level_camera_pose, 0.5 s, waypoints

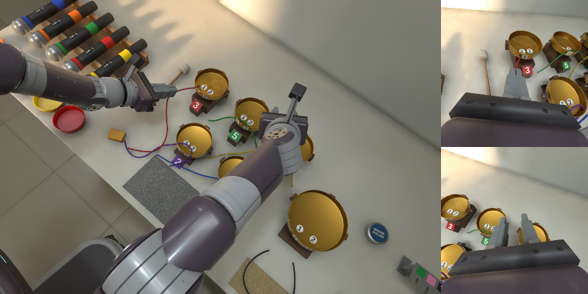R 207 564 337, 29 64 72, 96 -21 -20, 30. L -76 657 451, 73 53 44, 52 -1 -85, 1. Camera 749, 9 91 40, 100 -10 0
R552641334529564572596479480030 L481664363573553544552499415001

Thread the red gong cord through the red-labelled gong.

L485665364573553544552500415000
